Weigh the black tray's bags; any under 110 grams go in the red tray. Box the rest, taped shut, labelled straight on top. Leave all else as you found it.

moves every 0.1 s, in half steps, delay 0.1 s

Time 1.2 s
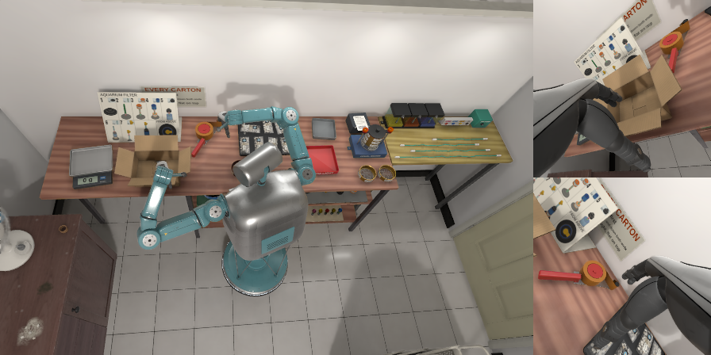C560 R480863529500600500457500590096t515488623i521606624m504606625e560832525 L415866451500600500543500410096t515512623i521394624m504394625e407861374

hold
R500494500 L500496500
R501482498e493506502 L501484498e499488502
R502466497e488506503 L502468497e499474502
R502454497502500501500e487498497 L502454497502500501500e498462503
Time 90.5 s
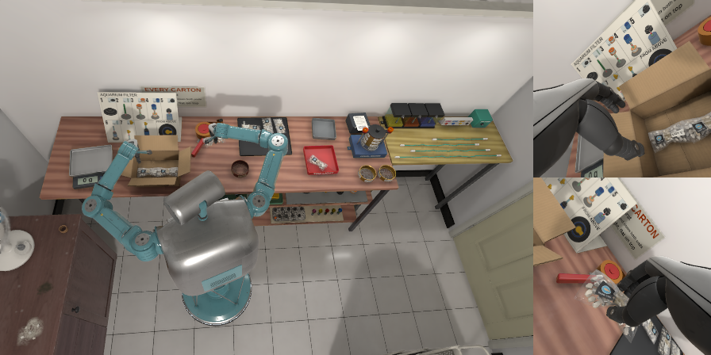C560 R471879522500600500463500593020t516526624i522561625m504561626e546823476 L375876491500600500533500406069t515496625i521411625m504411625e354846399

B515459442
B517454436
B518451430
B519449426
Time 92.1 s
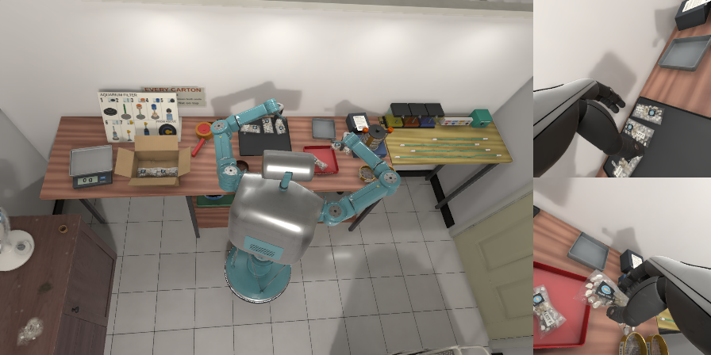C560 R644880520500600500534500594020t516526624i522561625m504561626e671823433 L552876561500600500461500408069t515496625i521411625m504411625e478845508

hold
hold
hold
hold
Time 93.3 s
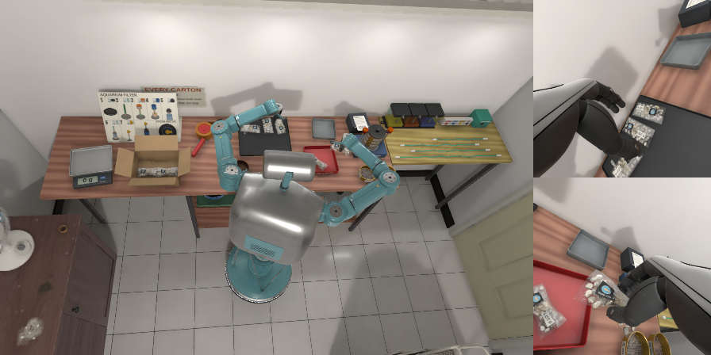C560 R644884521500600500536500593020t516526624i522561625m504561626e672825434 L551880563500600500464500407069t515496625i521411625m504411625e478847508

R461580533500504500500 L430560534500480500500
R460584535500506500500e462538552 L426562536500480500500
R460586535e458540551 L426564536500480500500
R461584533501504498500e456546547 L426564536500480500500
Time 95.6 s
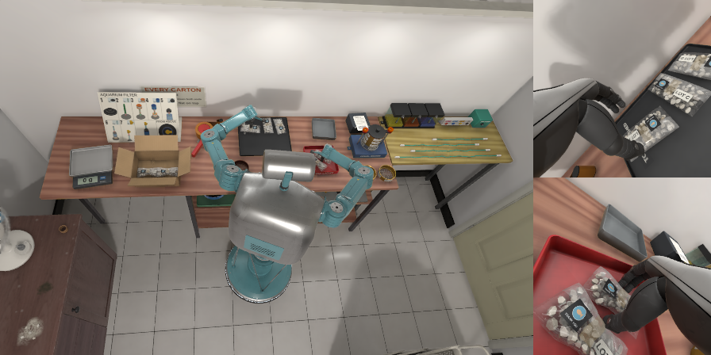C560 R631928533500600500541500591055t515512625i521582625m504582625e654848453 L518908579500600500494500400069t515496625i521411625m504411625e465857501

R501458498t500497500i500503500m500502500 L500526500
R506438495t500492500i500507500m500507500 L500530500
R513432487500502500500t500493500e527456485 L500528500
R529446472502514501500 L501516498
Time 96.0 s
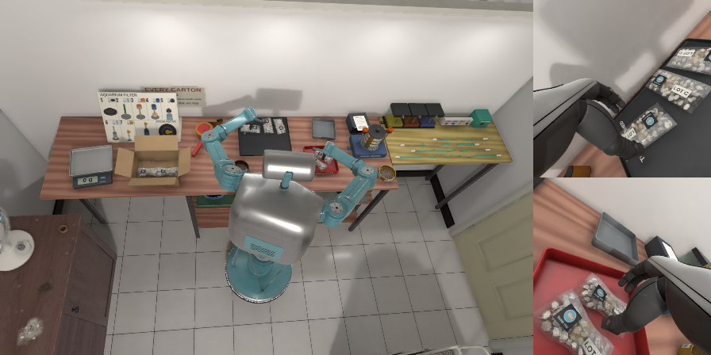C560 R632918532500600500542500591064t515508625i521586625m504586625e657844451 L518913579500600500494500400069t515496625i521411625m504411625e466859501

R544468456502528501500
R556486445503536502500
R562494439503538502500
R565498436502536504500e538494448
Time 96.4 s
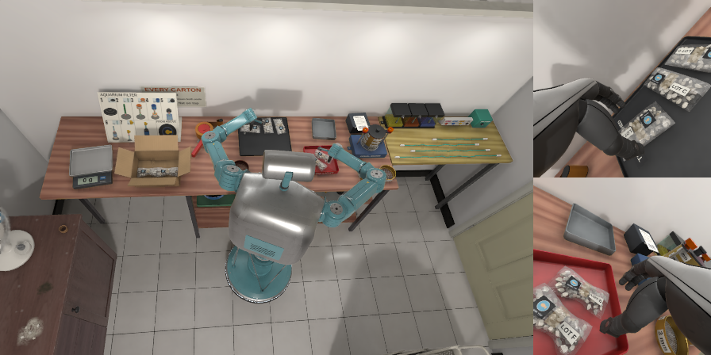C560 R641912523499600503559498581069t515505625i521589625m504589625e664840444 L518914578500600500494500400069t515496625i521411625m504411625e466860501

R565498436502536504500e534492450
R565496436503538502500e532494449
R563498435503538502500
R565498436502536501500
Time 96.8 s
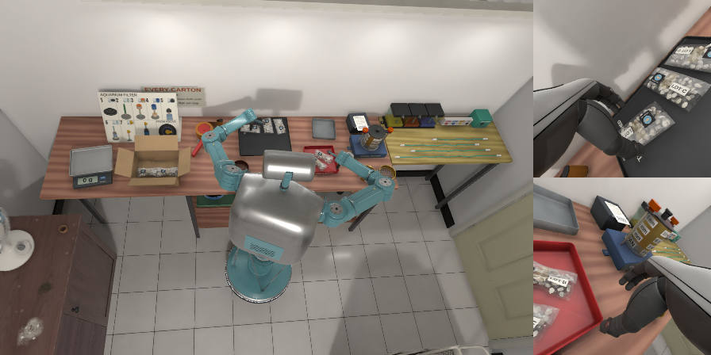C560 R655911509497600506579498561069t515505625i521589625m504589625e672839433 L518914578500600500494500400069t515496625i521411625m504411625e466859501

R565498436502536501500
R565496439503536502500
R567498443503536502500e517494452
R571498448502538504500e514492455
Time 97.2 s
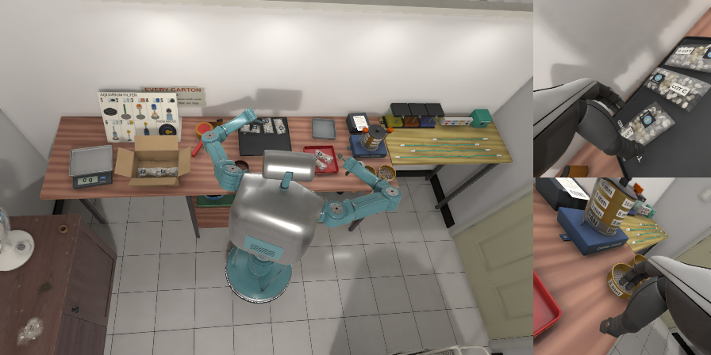C560 R669910496498600509592499538069t515505625i521589625m504589625e678839421 L518914578500600500494500400069t515496625i521411625m504411625e466860501

R572496452503538502500e511496460
R574496456503536500500e509496462
R578498459503536500500e507494468
R578498465503536500500
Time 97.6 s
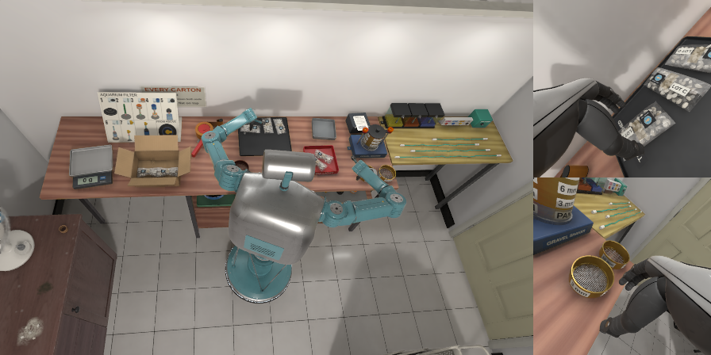C560 R683910487499599512599500515069t515505625i521589625m504589625e680838412 L518914578500600500494500400069t515496625i521411625m504411625e466859501

R582496470504536498500
R584496474504538498500
R585496475504538498500
R586496478504536498500
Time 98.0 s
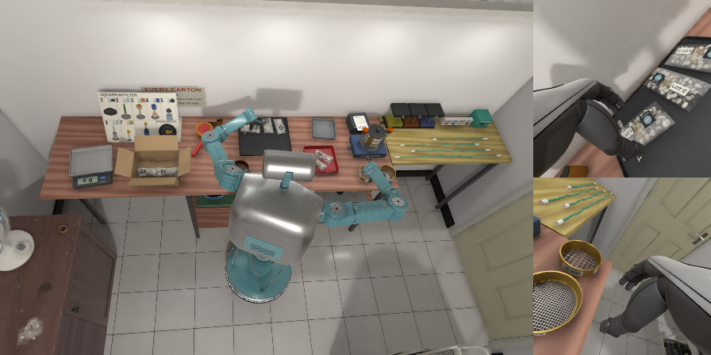C560 R703909480503599514599499484069t515505625i521589625m504589625e681838408 L518914578500600500494500400069t515496625i521411625m504411625e466859501

R587498479504536498500
R586496481504536498500
R584496479504536498500e496500525
R584496479504536498500e494500531
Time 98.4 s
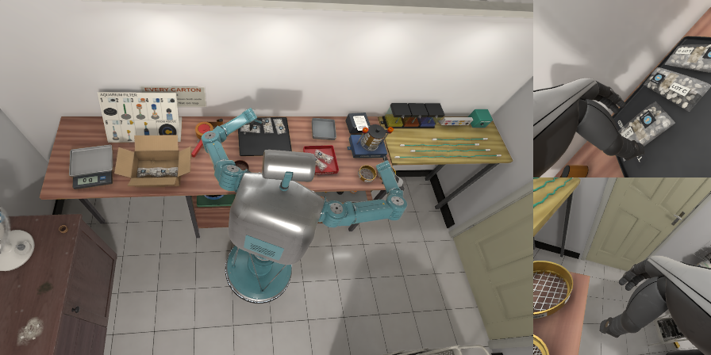C560 R719908476507598516592499462069t515505625i521589625m504589625e681839410 L518914578500600500494500400069t515496625i521411625m504411625e466859501

R582496480504534498500e492504537
R566498483504528498500
R547498488502522497500
R525500494
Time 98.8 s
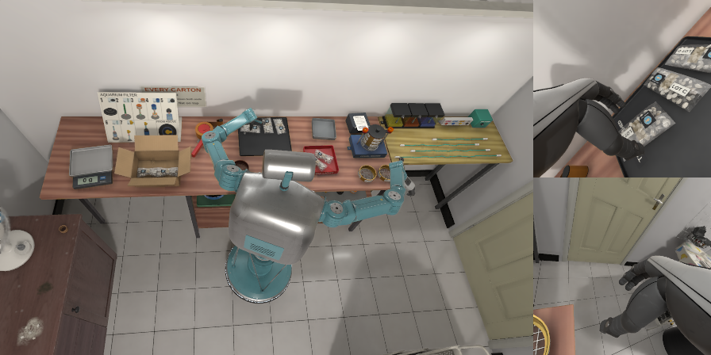C560 R737907472512598516579501439069t515505625i521589625m504589625e679839416 L518914578500600500494500400069t515496625i521411625m504411625e466859501

hold
R501498498500500500500
hold
R500500500
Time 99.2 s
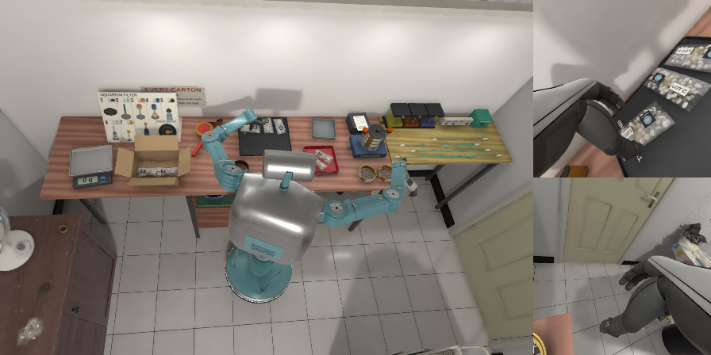C560 R739907471513598516577500436069t515505625i521589625m504589625e678840419 L518914578500600500494500400069t515496625i521411625m504411625e466859501

L499508502
L499522502
L497536500
L497540500
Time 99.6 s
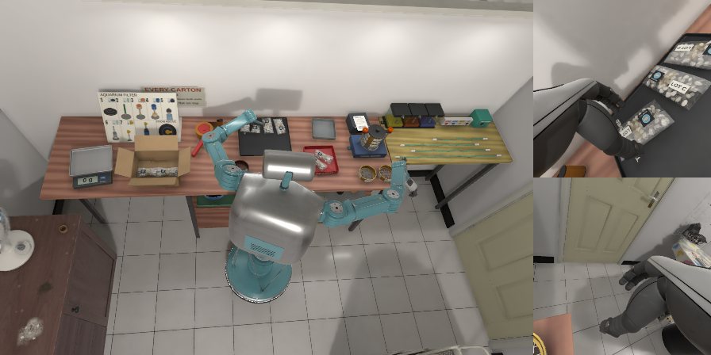C560 R739907472513598516577500436069t515505625i521589625m504589625e678840419 L518917579500600500494500400069t515496625i521411625m504411625e467860501

L497538500
L499534502
L500530500
L500528500
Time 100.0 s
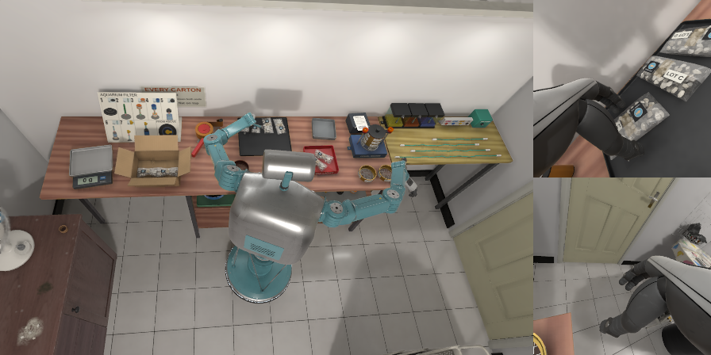C560 R739907472513598516577500436069t515505625i521589625m504589625e678840419 L517925579500600500494500400069t515496625i521411625m504411625e468863500

L498522499
L500510500
hold
Lm500499500
Lt500495500i500505500m500506500
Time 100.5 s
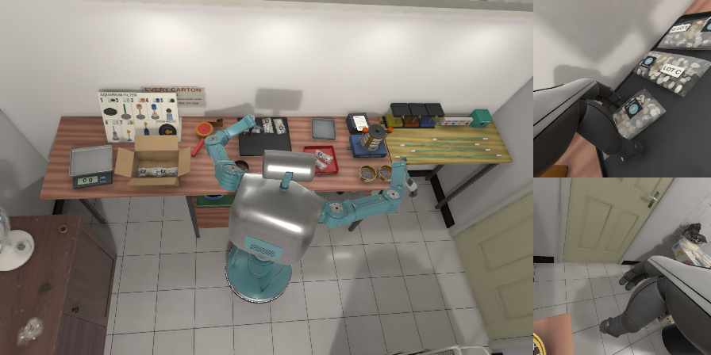C560 R739907471513598516577500436069t515505625i521589625m504589625e678840419 L517928579500600500494500400069t515496625i521411625m504412625e469865499

Lt500489500i500511500m500511500
Lt500489500i500512500m500512500
Lt500489500i500512500m500512500
Lt501490500i500512500m500512500
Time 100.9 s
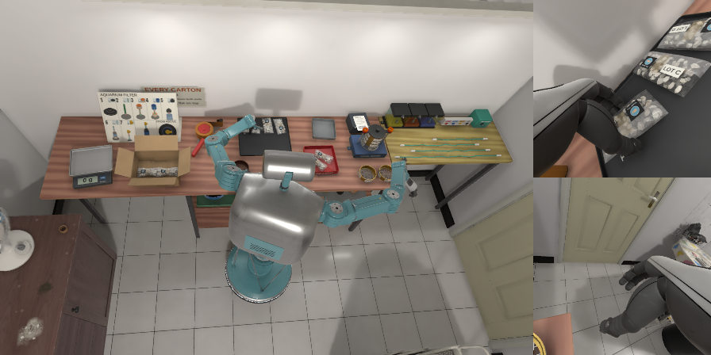C560 R739907471513598516577500436069t515505625i521589625m504589625e678840419 L517928579500600500494500400053t515489625i521421626m504422625e469865499

Lt501490500i500513500m500512500
Lt500490500i500513500m500512500
Lt500502500i500514500m500512500
Lt500495499i500506498m500502499
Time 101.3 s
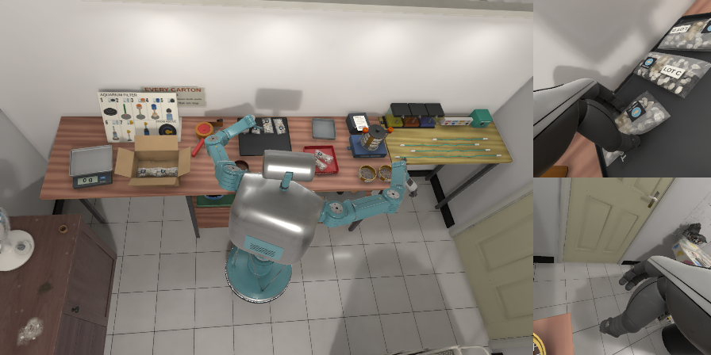C560 R739907471513598516577500436069t515505625i521589625m504589625e678840419 L517927579500600500494500400036t515484625i521432626m504434626e469865499

Lt501489498i499507497m500503498
Li499505498
hold
hold
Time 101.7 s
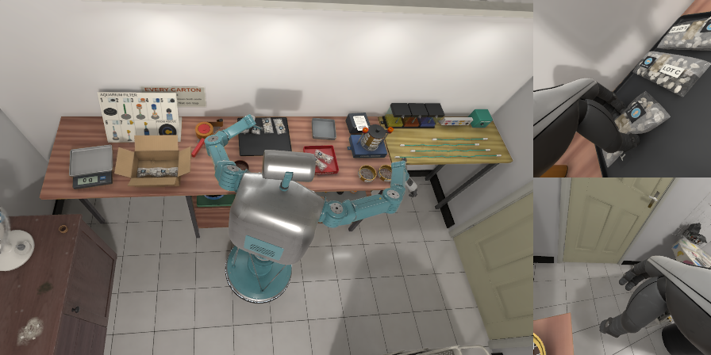C560 R739907471513598516577500436069t515505625i521589625m504589625e678840419 L517928579500600500494500400030t515481624i521436625m504436625e469865499

hold
Lt500493499
hold
R497500500 L498502499i500504499
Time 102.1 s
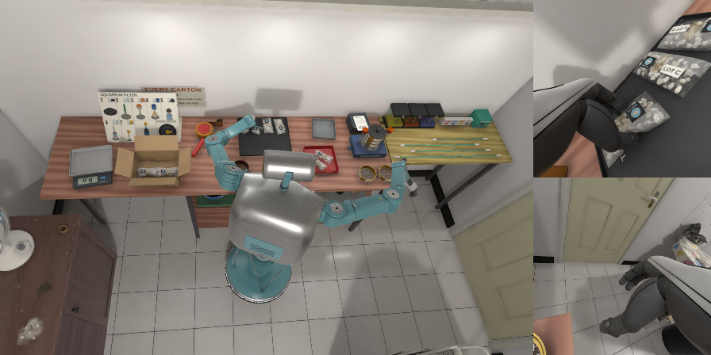C560 R739907471513598516577500436069t515505625i521589625m504589625e678840419 L517928579500600500494500400026t515478624i521437625m504437625e469865499

R483496499 L498486499e492488504
R463492499 L498464499e488480506
R437488497 L499440502500498500500m501502500e485474506
R417486493 L496426502500496500500t501494500e485470506
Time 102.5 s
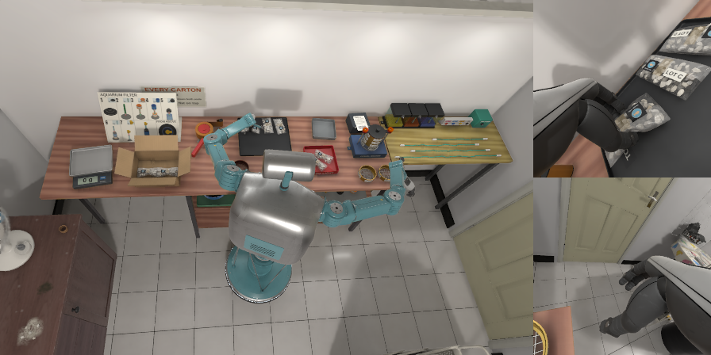C560 R734906471513598516577500436069t515505625i521589625m504589625e679839416 L517923579500600500494500400026t515478624i521438625m504437625e468863500

R407484493 L493412502500494500500e484466508
R410484496 L489400504500490500500t501493499i500504499m500503499e485462509
R428490495 L488396506500490500500i500505499e490460510
R452492496 L488396506500490500500t500493499m500503499e494458511
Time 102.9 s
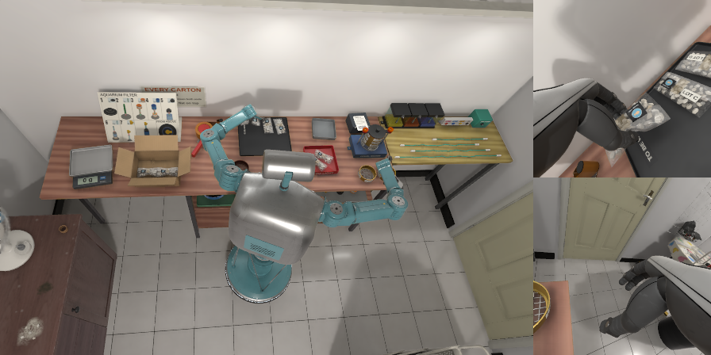C560 R715903470514598516577500437069t515505625i521589625m504589625e681837409 L515904579500600500500500400024t515477624i521438625m505437625e465856501

R476496499 L488398506500490500500e499458512
L489406504500490500500m500503500e501460511
L490426503500492500500t500493499i500505499
R500500500 L493450502499494502500
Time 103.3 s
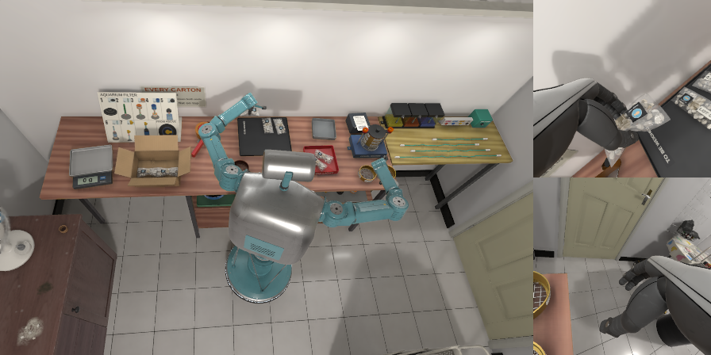C560 R711902470513598516577500436069t515505625i521589625m504589625e681836408 L513883580500600501507501400023t515477624i521439625m505439625e464847503

L496474502t500492499m500503499
L500492500500498500500i500505499
L500500500m500504499
Li500505499
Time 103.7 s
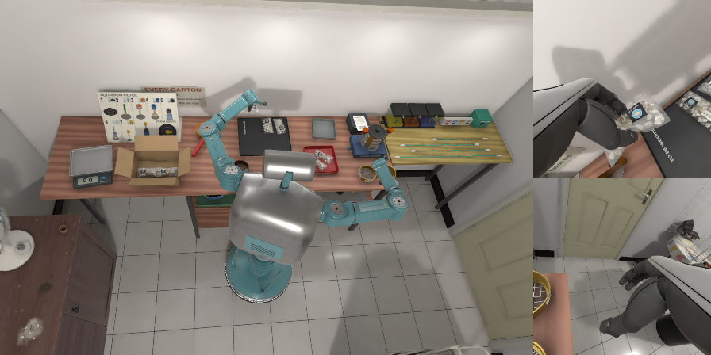C560 R710902470513598516577500436069t515505625i521589625m504589625e681836408 L512879580500600500509500400021t515476625i521440625m504439625e464845504

Lt501492498
Lt501491498i499506498
Lm500503499 B499503504
B498510515
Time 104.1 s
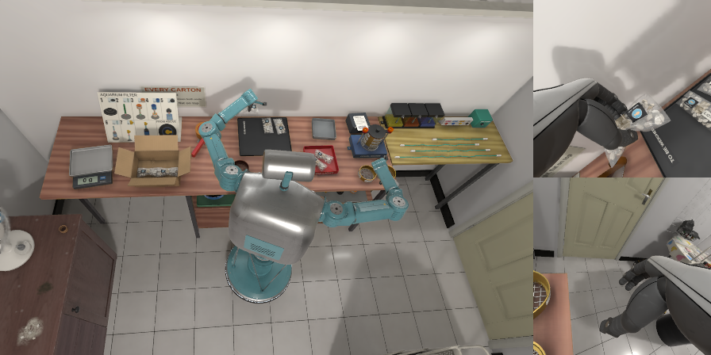C560 R710902470513598516577500437069t515505625i521589625m504589625e681836408 L512879581500600500510500400019t515475624i521441625m504440625e464845504

Li500505499 B495520531
B493529545
B491536556
Lm500503499 B489541564
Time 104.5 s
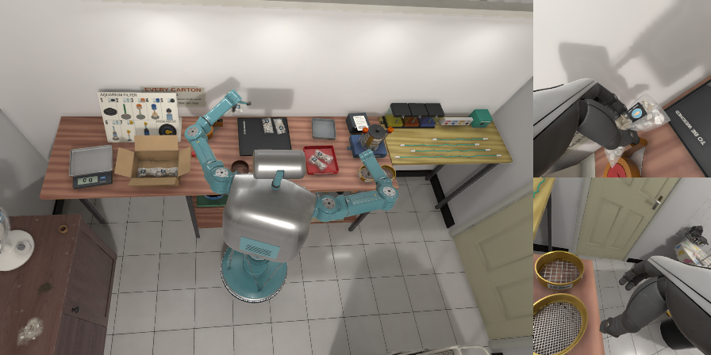C560 R692902488511598517584500445069t515505625i521589625m504589625e672836421 L483879577500600500520500402019t515475624i521441626m504441625e447845497

B488543567
B488542565
B489538559
B491531550
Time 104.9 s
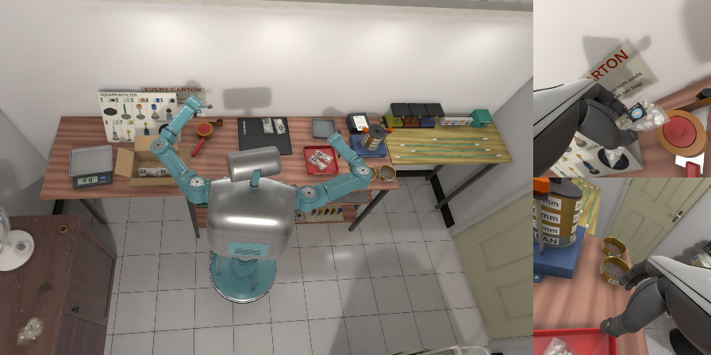C560 R652902517508598519593500463069t515505625i521589625m504589625e646836447 L429879561500600500540500408019t515475624i521441626m504441625e411845476

B494523537
B497514522
B499506510
B502507511
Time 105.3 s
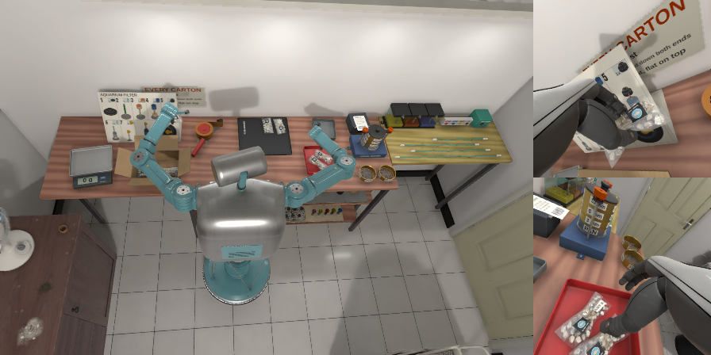C560 R630902527506598520596500473069t515505625i521589625m504589625e629836459 L404879549500600500549500413019t515475624i521441626m504441625e392845460

B504517525
B505528541
B506538554
B507544563
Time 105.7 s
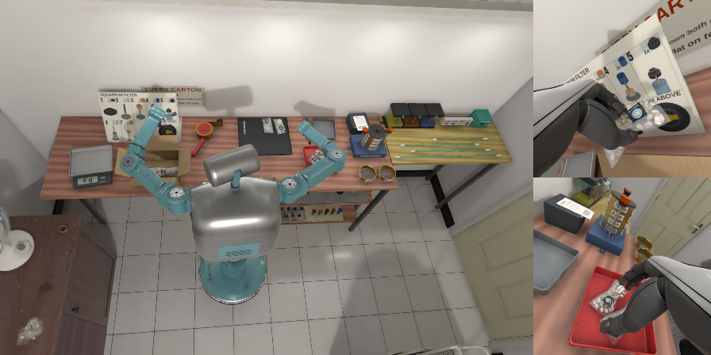C560 R609902539503598520598500482069t515505625i521589625m504589625e617836469 L382879540499600500557500418019t515475624i521441626m504441625e381845452

B507546566
B506545565
B506542561
B505535552
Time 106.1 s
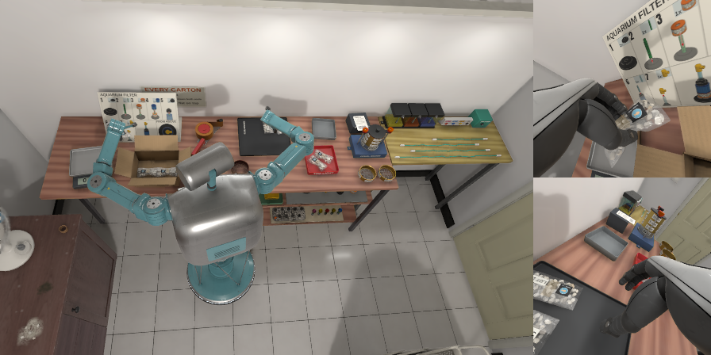C560 R558902558500598520600500502069t515505625i521589625m504589625e581836490 L336879512500600500572500431019t515475624i521441626m504441625e352845426

B504526539
B503516524
B501506509
hold
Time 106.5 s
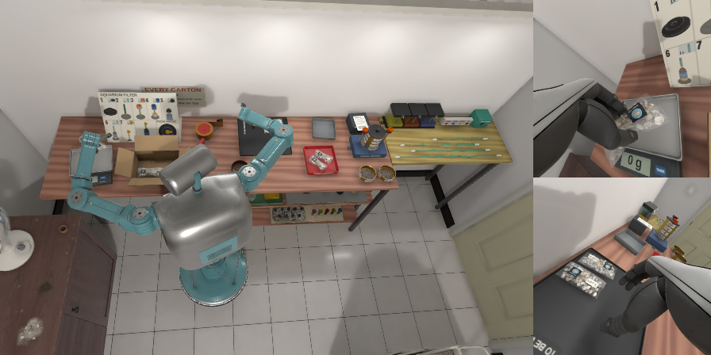C560 R530902563498598520599500513069t515505625i521589625m504589625e556836499 L314879494500600500579500439019t515475624i521441626m504441625e338845407

hold
hold
hold
hold
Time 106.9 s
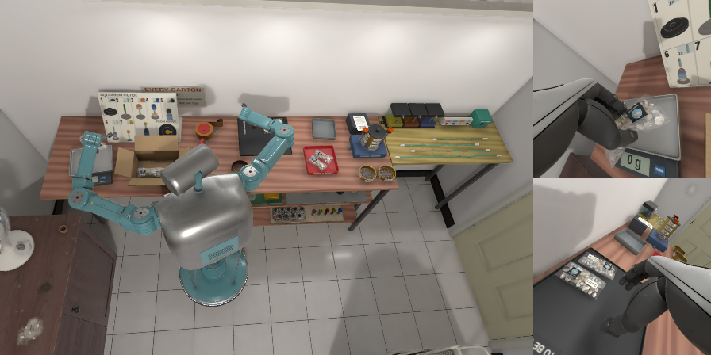C560 R532902563497598520599500513069t515505625i521589625m504589625e557836499 L315879494500600500579500439019t515475624i521441626m504441625e338845407

hold
R499500502 L500502500
R489494507 L489518504
R479488514 L478536508
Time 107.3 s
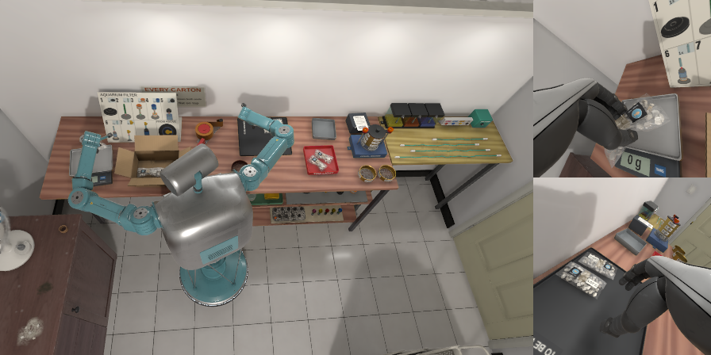C560 R531902563497598520599500513069t515505625i521589625m504589625e556836499 L315879494500600500579500439019t515475624i521441626m504441625e338845407

R467484520 L466560514
R460480525500498500500 L458578518500498500500
R464482523 L454590520
R475486516 L457590520
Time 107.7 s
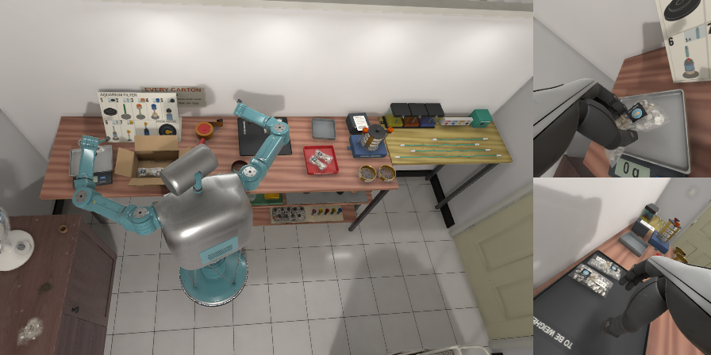C560 R524898567497598520599500514069t515505625i521589625m504589625e551836503 L307893497500600500580500440019t515475624i521441626m504441625e340849410

R488494509 L469582514
L482574506
R500500500 L493566502
L497560500
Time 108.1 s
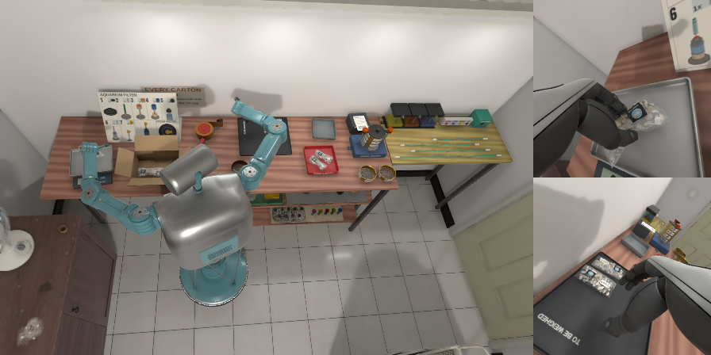C560 R522897569497598520599500514069t515505625i521589625m504589625e547836505 L301910500500600500580500440019t515475624i521441626m504441625e344855416

L500548500
L500536500
L502518501t500497500i500498500m500496501
Lt500508500i500485501m500484501
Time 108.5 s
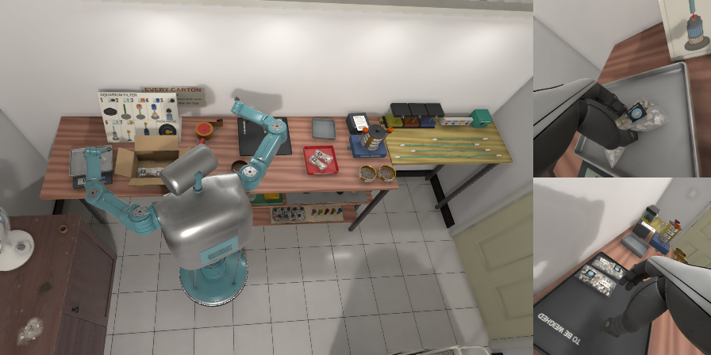C560 R522897569497598520599500514069t515505625i521589625m504589625e547836505 L301920500500600500580500440019t515475624i521441626m504441625e347859418

Lt500514500i500477500m500477500
Lt500514500i500479499m500481499
Lm500488499
Li500495499m500496499
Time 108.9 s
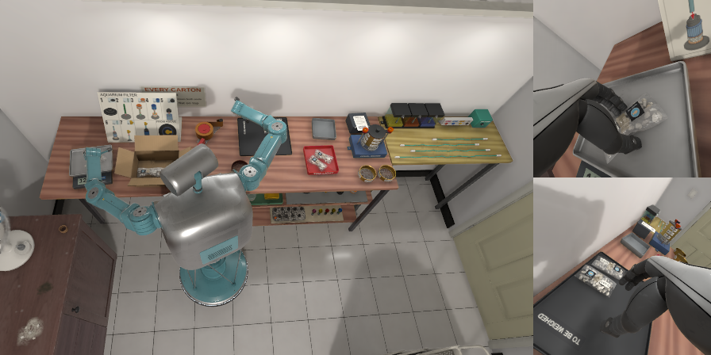C560 R522897569497598520599500514069t515505625i521589625m504589625e547836505 L301920500500600500580500440052t515487625i521420626m504420626e348860418

Lt500501500m500499500
Li500501500
hold
hold
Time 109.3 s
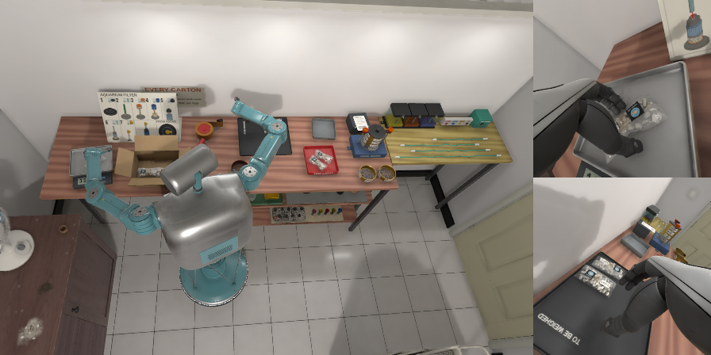C560 R522897569497598520599500514069t515505625i521589625m504589625e548836505 L301920500500600500580500440060t515491625i521416625m504416625e348860418

L500486500t500505500i500495500m500495500
L500472500
L505458496e482480484
L513454490
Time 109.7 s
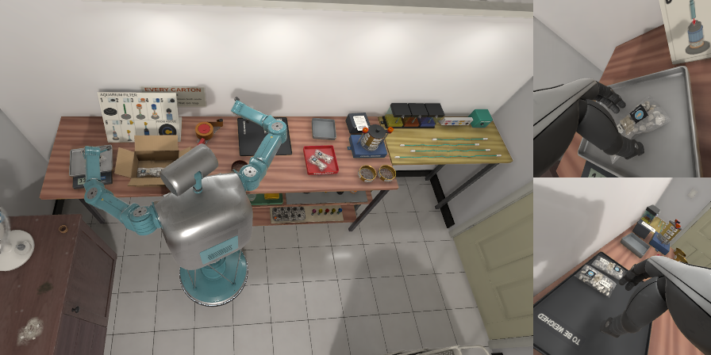C560 R522897569497598520599500514069t515505625i521589625m504589625e548836505 L301916500500600500580500440068t515495625i522412625m504412625e347859417

L517466485
L519484485
L513496490
L505498496
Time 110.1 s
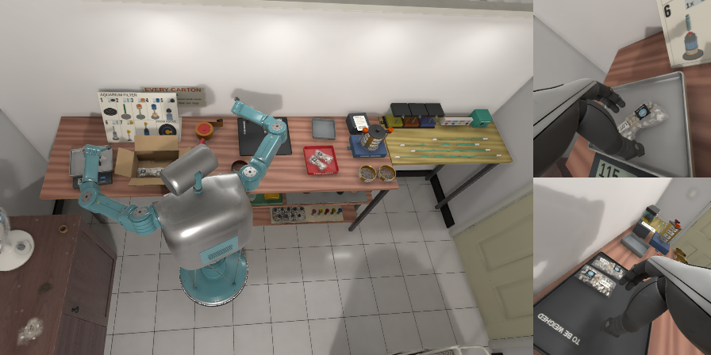C560 R522897569497598520599500514069t515505625i521589625m504589625e548836504 L305910497499600500580501440070t515496625i522411625m504411625e343856412

hold
hold
hold
L490504510t500497500i500505500m500505500
L479510517
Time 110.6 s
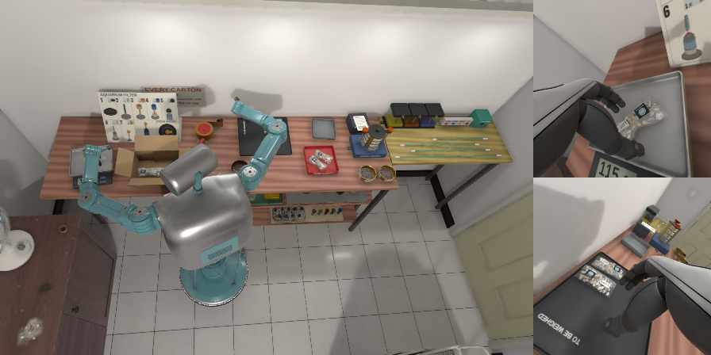C560 R522897569497598520599500514069t515505625i521589625m504589625e547836505 L305910497500600500580500440070t515496625i522411625m504411625e342856411

L481518515t500497500
L487526510t500497500
L494532505t500498500i500502500m500501500
L498532503t500495500i499505500m500502500
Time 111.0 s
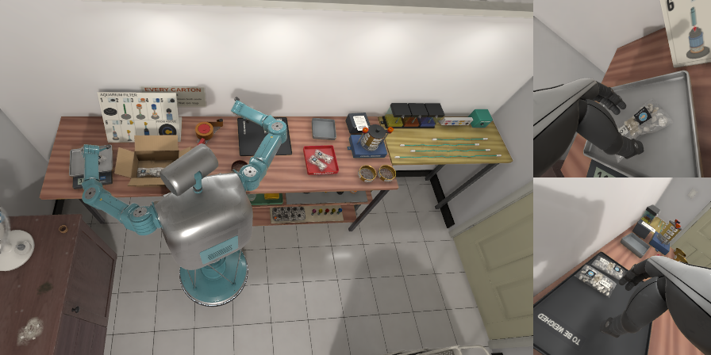C560 R522897569497598520599500514069t515505625i521589625m504589625e547836505 L301914500500600500580500440061t515492625i521416625m504416625e345857416

L498530499t500501500i499500500m500501500
L500526500t500499500i500498500m500499500
L500516500m500499500
hold
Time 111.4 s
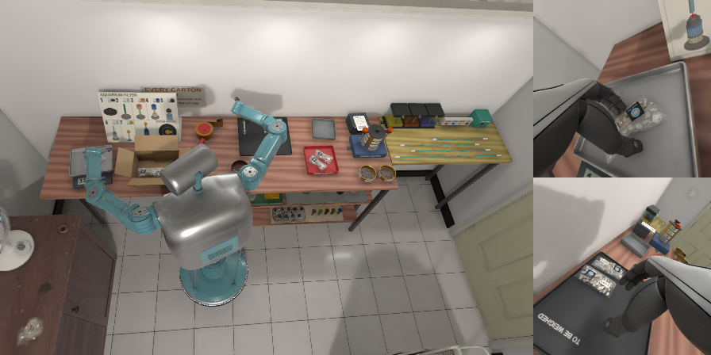C560 R522897569497598520599500514069t515505625i521589625m504589625e547836505 L301920500500600500580500440059t515491625i521417625m504417625e347859418

hold
Lt500496500i500506500m500506500
Lt500490500i500512500m500511500
Lt500489500i500512500m500512500
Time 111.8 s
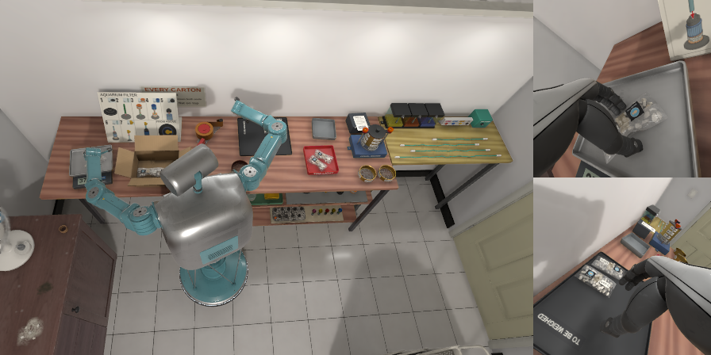C560 R522897569497598520599500514069t515505625i521589625m504589625e547836505 L301920500500600500580500440058t515490625i521417625m504417625e348859418

Lt500489500i500512500m500512500
Lt500489500i500512500m500512500
Lt500489500i500512500m500512500
Lt500487500i500506500m500506500
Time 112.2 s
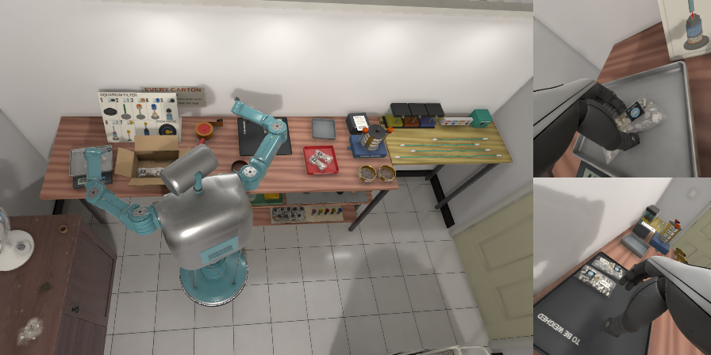C560 R522897569497598520599500514069t515505625i521589625m504589625e547836505 L301920500500600500580500440031t515480625i521434626m504434626e348859418

Lt500486499i500506499m500506499
Lt501492498i500506499
L498506499t501489497i499509498m500506498
Li499509498m500506498
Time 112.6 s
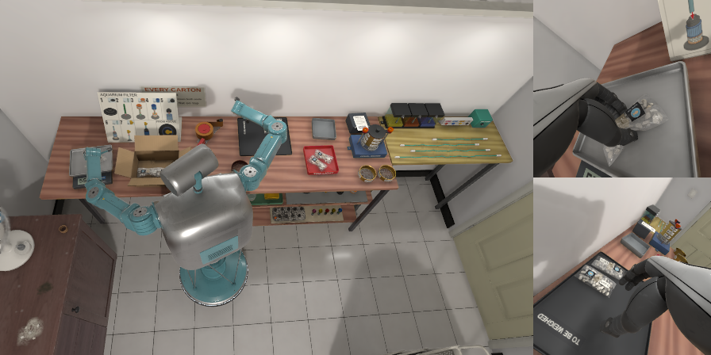C560 R522897569497598520599500514069t515505625i521589625m504589625e547836505 L301920500500600500580500440021t515475625i522438626m504438626e348859418

hold
hold
hold
R515510509 L500484500m500503499
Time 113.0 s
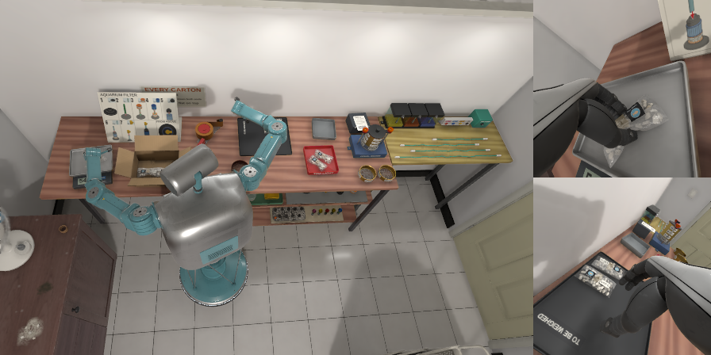C560 R522897569497598520599500514069t515505625i521589625m504589625e547836505 L301920500500600500580500440018t515474625i521441626m504441625e348859418

R532524520 L500460500
R555538530 L504438501
R569548538 L514426498500504500500
R576554542 L534418496500512500500e472468468
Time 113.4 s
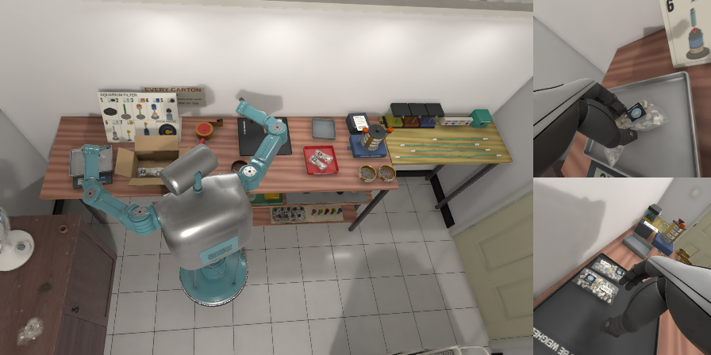C560 R530903574497598520599500514069t515505625i521589625m504589625e548837504 L302911500500600500580500439018t515474625i521441626m504441625e345857416

R574552542 L553414493500520500500
R558540533503498500500 L565412492498522499500
R540526523e492508504 L570412491498524499500
R521514512 L577418492500526497500
